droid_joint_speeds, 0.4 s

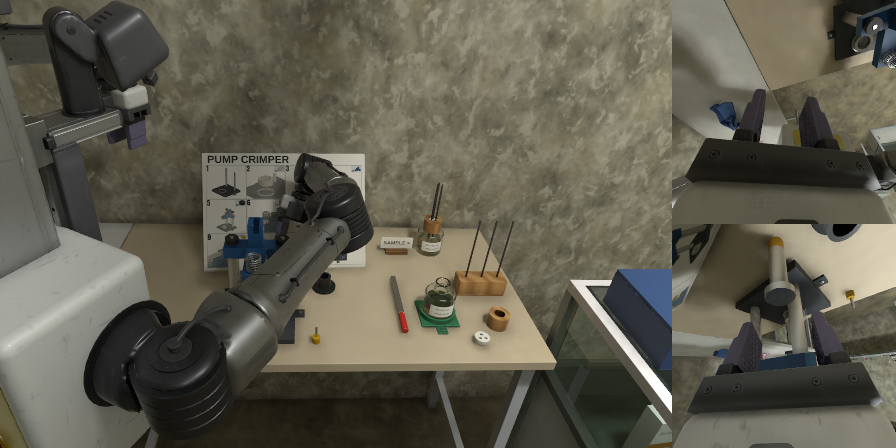R joints 96 7 -113 52 129 -100 41, 586 -58 130, -50 0 -87, 0 -100 0, 60. L joints 142 45 -109 115 130 -94 64, 385 200 399, 0 0 -100, 0 -100 0, 42. Torso joints 254. Base. Camera -232 -535 763, 78 35 -52, 44 -90 6

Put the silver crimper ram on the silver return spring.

[-0.05, -0.01, 0.00, -0.03, -0.03, 0.03, -0.02, 0.36, 0.00, 0.00, 0.00, 0.00, 0.00, 0.00, 0.00, 0.56, 0.000, 0.000, 0.000, 0.000]
